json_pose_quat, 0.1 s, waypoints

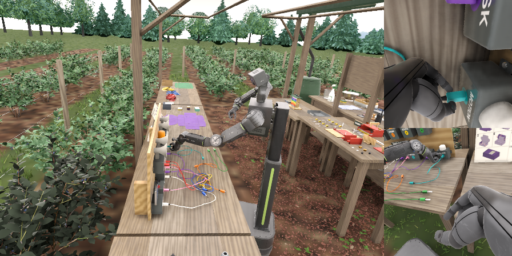R 271 -374 1021, -37 66 -66, 93 33 -18, 11, tips 12 22 105, 13 56 105, 5 37 62, -8 33 56, -17 33 50. L 725 79 848, 86 -46 -24, 21 -11 97, 6, tips 7 -27 102, 13 -54 105, 6 -37 53, -9 -36 47, -18 -35 42. Base. Camera 77 1874 1739, 24 -91 -35, -96 -27 5
{"right": {"position": [0.271, -0.374, 1.021], "rotation": [0.379, -0.552, -0.723, -0.166], "gripper": 0.011, "thumb": [0.012, 0.022, 0.105], "index": [0.013, 0.056, 0.105], "middle": [0.005, 0.037, 0.062], "ring": [-0.008, 0.033, 0.056], "little": [-0.017, 0.033, 0.050]}, "left": {"position": [0.725, 0.079, 0.848], "rotation": [0.530, 0.674, 0.404, 0.319], "gripper": 0.006, "thumb": [0.007, -0.027, 0.102], "index": [0.013, -0.054, 0.105], "middle": [0.006, -0.037, 0.053], "ring": [-0.009, -0.036, 0.047], "little": [-0.018, -0.035, 0.042]}, "base": [0.000, 0.000, 0.000]}

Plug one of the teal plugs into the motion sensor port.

{"right": {"position": [0.277, -0.375, 1.020], "rotation": [0.380, -0.553, -0.722, -0.168], "gripper": 0.012, "thumb": [0.013, 0.022, 0.104], "index": [0.013, 0.057, 0.105], "middle": [0.005, 0.036, 0.062], "little": [-0.018, 0.033, 0.050]}, "left": {"position": [0.722, 0.083, 0.850], "rotation": [0.532, 0.673, 0.399, 0.323], "gripper": 0.007, "thumb": [0.008, -0.025, 0.103], "middle": [0.006, -0.037, 0.055], "ring": [-0.009, -0.036, 0.046], "little": [-0.018, -0.035, 0.044]}}
